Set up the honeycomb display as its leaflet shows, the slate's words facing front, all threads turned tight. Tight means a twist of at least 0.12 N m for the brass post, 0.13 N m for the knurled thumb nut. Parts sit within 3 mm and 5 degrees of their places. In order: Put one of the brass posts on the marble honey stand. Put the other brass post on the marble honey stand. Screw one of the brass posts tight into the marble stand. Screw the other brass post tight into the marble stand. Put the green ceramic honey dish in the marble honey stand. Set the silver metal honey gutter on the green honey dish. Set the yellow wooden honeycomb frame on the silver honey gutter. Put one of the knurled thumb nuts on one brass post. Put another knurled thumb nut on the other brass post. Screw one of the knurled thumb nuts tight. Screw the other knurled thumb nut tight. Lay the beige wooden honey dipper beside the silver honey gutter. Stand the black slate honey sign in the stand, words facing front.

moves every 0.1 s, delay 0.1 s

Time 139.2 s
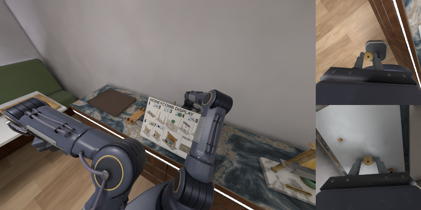C540 R558672406500600499431500427046e561574338 L407616306499600500591500542026e479566275

hold
hold
hold
R499497499
R498487498501498500500
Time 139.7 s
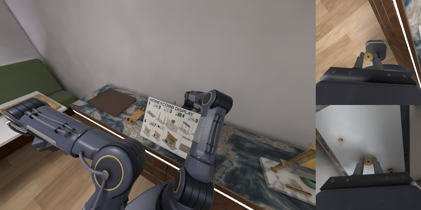C540 R558672406500600499431500427027e561574338 L407616306499600500591501542026e479566275

R495474498501495500500
R489461497500486500500
R483452497500478500500
R478445495500472500500
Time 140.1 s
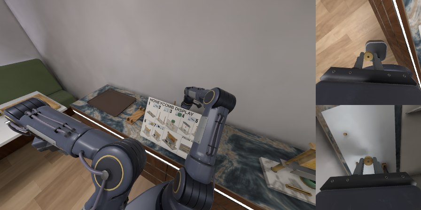C540 R556663405500600500439500421027e560570334 L407616306499600500591501542026e479566275

R476441493500469500500
R474438491500466500500
R474440488499466500500
R473443484499465500500
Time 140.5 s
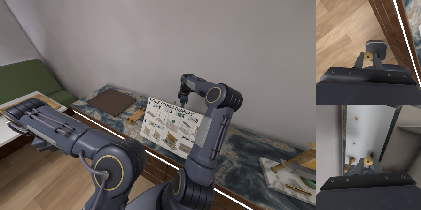C540 R545635403500600500486500401027e558561327 L407616306499600500591501542026e479566275

R471443481500462500500
R470447477500461500500
R468449473500459500500
R465454467500457500500e498489483
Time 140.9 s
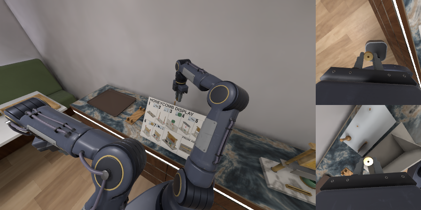C540 R532612394500600500541500409027e555555320 L407616306499600500591501542026e479566275

R464461463500455500500
R462470458500453500500
R459480456499453500500
R455490453499451500500
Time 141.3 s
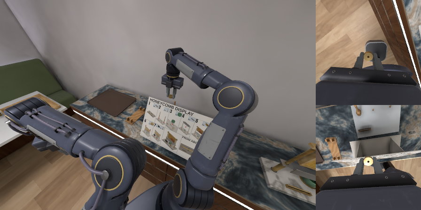C540 R519598381500600501584500446027e554550311 L407616307499600500591501542026e479566275

R454500455500452500500
R455509460500455500500
R457515467499459501500
R465515477499468501500
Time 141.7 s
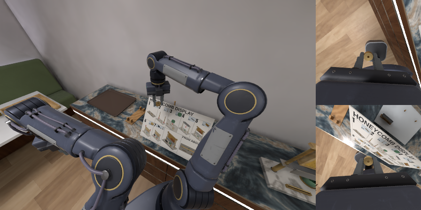C540 R500598363501600501599499515027e553547306 L408616307499600500591501542026e479566276

R474512485500478501500
R486506492500488500500
R495502496500496500500
hold
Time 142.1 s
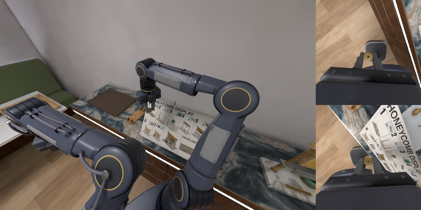C540 R488603356501600500587499549027e551548310 L408616307499600500591500542026e479566275

hold
hold
hold
B497498496
B489492484
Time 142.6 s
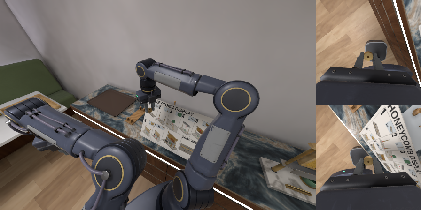C540 R488603356500600500588500548027e551548310 L408616307499600500591500542026e479566275

B476485467
B464478451
B457473440
B453471435
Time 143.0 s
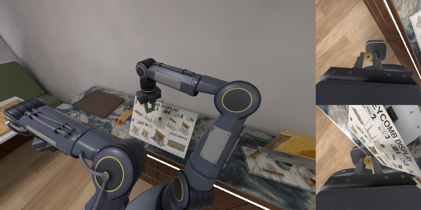C540 R489603356500600500588500548027e548548311 L408616306500600500591500542026e477566275

B452471434
B455473437
B462477447
B474484463
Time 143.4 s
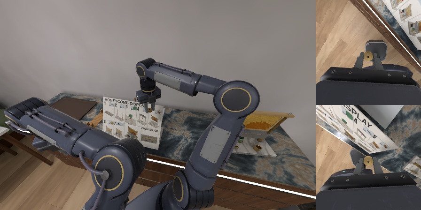C540 R488603356500600500588500548027e547548312 L407615307499600500591501542026e475566276

B486491479
B494493488
B494486483
B487474466
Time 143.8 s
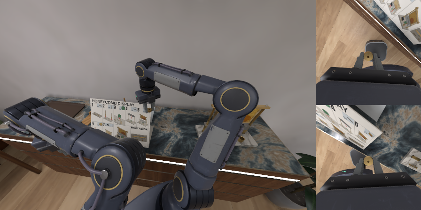C540 R488603356500600500588500548027e551548311 L407616307499600500591500542026e479566276

B480462450
B476454440
B474449433
B474451434
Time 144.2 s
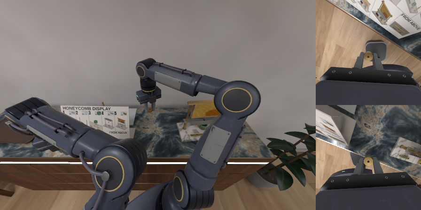C540 R489603356500600500588500548027e547548310 L408616306499600500591500542026e476566274

B476455439
B481463450
B487474464
R497499498 B493487481
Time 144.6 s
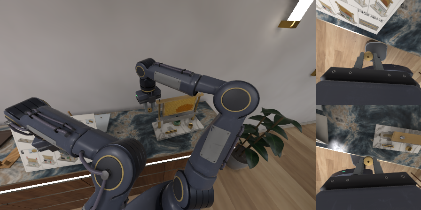C540 R488603356500600500588500548027e547548310 L407615306499600500591501542026e476566275

B498491488
B500483481
B499468465
B497455450
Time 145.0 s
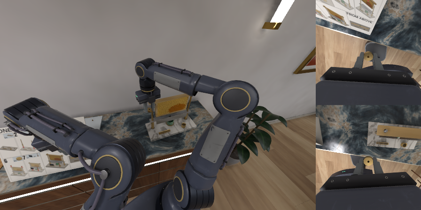C540 R489603357501600500588499548027e551548311 L408616307500600501591499542026e479566275

B496446440
B496442435
B496444436
B497450442
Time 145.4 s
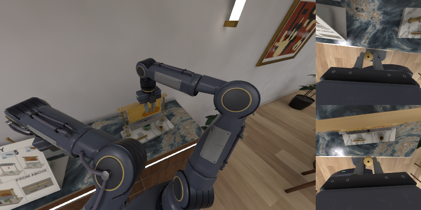C540 R488603356500600500588500548027e547548309 L408616306499600500591501542026e475566273

B498459453
B499471466
B499487485
hold
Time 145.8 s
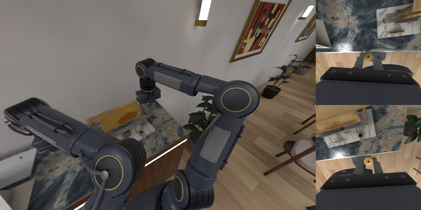C540 R487603356500600500588500548027e548548309 L407616306499600500591501542026e476566274

hold
hold
hold
hold
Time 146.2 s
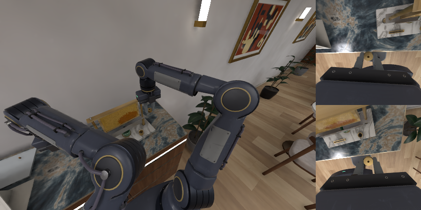C540 R488603356500600500588500548027e551548310 L408616307500600500591500542026e479566275

hold
hold
R494496508 L502492508
R488492519 L506484520500501500500
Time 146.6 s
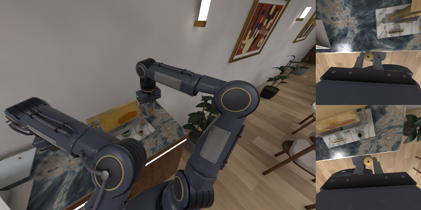C540 R488603357500600500588500548027e551548310 L408615307499600500591500542026e479566275

R481488531 L510475532500502500500
R476486537 L513469539500502500500
R475487538 L514467542500503499500
R476491535 L513469541501503499500
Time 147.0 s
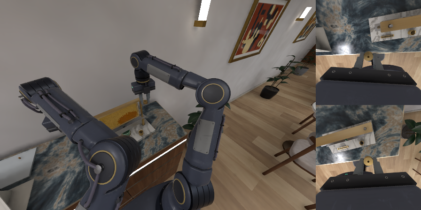C540 R480598371500600499588500548027e543554323 L412604322499600499592501540026e475566277

R483497525 L508480535501503499500
R490502515 L503492526
R496503507 L500499515
R498503503 L499503507501501500500
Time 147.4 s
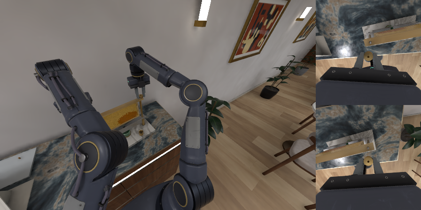C540 R474598381500600500588500548027e532560332 L416597336500600500593500536026e467566282

R499502500 L499503502
R499501499 L499502500
hold
hold
